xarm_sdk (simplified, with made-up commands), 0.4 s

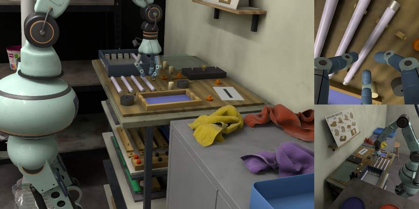R 409 17 66, 0 0 -100, 100 -2 0, 33, tips 0 -25 147, 21 12 146, -21 12 146. Base. Camera -3 -1356 495, 29 88 -37, 95 -30 3
arm.set_servo_cartesian([409.3, 16.7, 66.0, -179.8, 0.1, 89.0])
arm.set_gripper_position(195)
arm.move_thumb(0.0, -24.7, 146.5)
arm.move_index(20.6, 12.1, 146.2)
arm.move_middle(-21.1, 12.2, 146.3)
base.move(0.0, 0.0, 0.0)

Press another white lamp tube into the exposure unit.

arm.set_servo_cartesian([408.5, 13.3, 34.6, -179.8, 0.1, 89.0])
arm.set_gripper_position(200)
arm.move_thumb(0.0, -25.2, 146.8)
arm.move_index(20.0, 11.4, 146.4)
arm.move_middle(-20.5, 11.6, 146.5)
